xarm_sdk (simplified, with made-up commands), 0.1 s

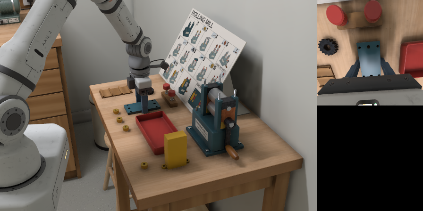R 390 428 862, 0 0 -100, 26 -96 0, 60. Base. Camera 396 -794 1551, 4 87 -49, 100 -6 -3
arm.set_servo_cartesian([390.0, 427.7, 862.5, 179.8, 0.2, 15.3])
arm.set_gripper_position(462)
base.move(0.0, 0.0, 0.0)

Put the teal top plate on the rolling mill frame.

arm.set_servo_cartesian([390.8, 427.6, 875.7, 179.9, 0.1, 15.3])
arm.set_gripper_position(385)
base.move(0.2, 0.0, 0.0)
